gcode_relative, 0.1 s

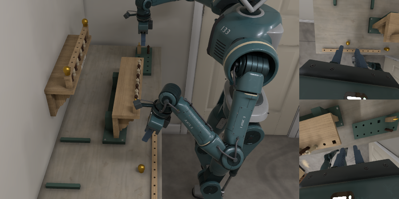R 439 -308 233, 0 0 -100, 1 -100 0, 26. L 397 329 223, 35 -5 -94, -17 -99 0, 36. Base. Camera 376 1169 1094, 1 -77 -64, -100 -3 2

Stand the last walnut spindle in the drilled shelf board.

T1 G91 G1 X-1.6 Y-21.7 Z-8.1
